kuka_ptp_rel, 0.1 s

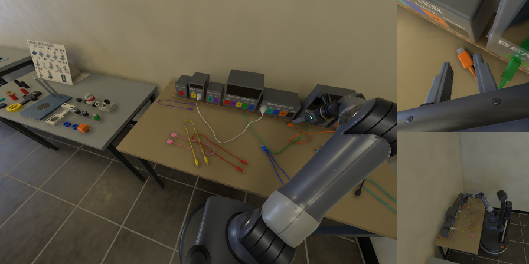R joints 28 51 56 31 66 -83, 650 -188 59, 35 35 -87, 70 -72 -1, 31. Torso joints 414. Base. Camera 13 176 593, 58 19 -79, 31 -95 0

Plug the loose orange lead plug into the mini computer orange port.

; hold
